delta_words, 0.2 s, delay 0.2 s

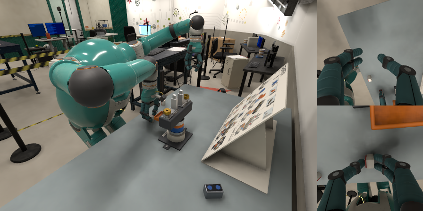R -41 403 604, 0 100 0, -61 0 -79, 17, tips 0 -19 146, 12 16 147, -12 16 147. L 196 270 905, 0 100 -1, 60 -1 -80, 32, tips 0 25 146, 12 -24 146, -12 -25 146. Base. Camera 433, -1 50 87, 100 2 0

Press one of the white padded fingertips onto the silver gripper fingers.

R right 0 close 17t500513495i500490496m500490496 L right 0 open 1t500500500i500500500m500499500 B500500500
